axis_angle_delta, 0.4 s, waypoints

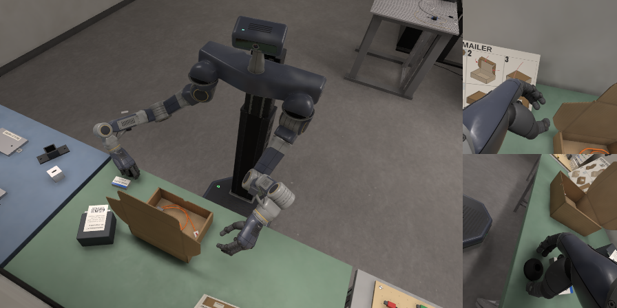R 423 -416 20, 0 0 -100, 27 96 0, 60, tips 15 10 125, 23 85 125, 6 85 125, -10 40 66, -22 39 59. L 627 161 260, 26 -72 -64, -94 -34 0, 26, tips 15 -27 124, 24 -70 126, 6 -66 125, -10 -40 66, -22 -39 59. Base. Camera 1011 306 1174, -61 -23 -76, -43 90 7

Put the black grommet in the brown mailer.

right position: 0.0 -0.1 -0.6; rotation: 0.66 -0.11 -0.74 0.2; gripper: 6.2; thumb: 0.0 -0.1 -0.1; index: 0.0 0.0 0.0; middle: 0.0 0.0 0.0; ring: 0.0 0.0 0.0; little: 0.0 0.0 0.0
left position: 0.0 0.0 0.0; gripper: 2.7; thumb: 0.0 0.2 0.0; index: 0.0 0.2 0.0; middle: 0.0 -0.2 0.0; ring: 0.0 0.0 0.1; little: 0.1 0.0 0.0
base: 0.0 0.0 0.0
